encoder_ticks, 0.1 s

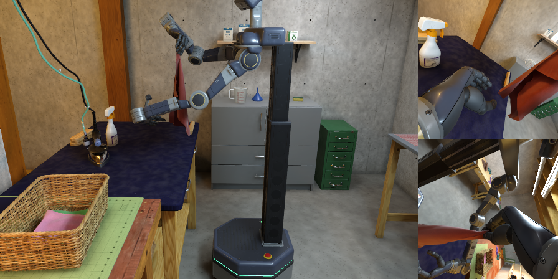R joints 18 89 -45 69 125 -107 -94, 433 -8 1396, 13 55 -83, -91 39 12, 0, tips 14 42 125, 22 51 126, 4 50 126, -12 47 122, -28 49 110. L joints 10 55 -16 18 81 -96 -37, 538 62 1046, -67 -61 -42, -67 74 0, 34, tips 15 -22 124, 21 -71 126, 4 -71 126, -13 -73 122, -27 -74 109. Torso joints 761. Base. Camera 214 1794 1511, 3 -95 -32, -100 -3 0
2255,3057,1541,2835,3473,829,979,0,14,42,125,22,51,126,4,50,126,-12,47,122,-28,49,110,2162,2674,1864,2254,2971,959,1631,34,15,-22,124,21,-71,126,4,-71,126,-13,-73,122,-27,-74,109,761,0,0,2048

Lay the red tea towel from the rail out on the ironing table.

2256,3057,1541,2836,3473,829,979,0,16,58,119,20,42,122,4,45,123,-12,47,122,-28,50,109,2160,2645,1865,2304,2969,965,1654,34,15,-22,125,21,-71,126,4,-71,126,-13,-73,122,-27,-74,109,761,0,0,2048
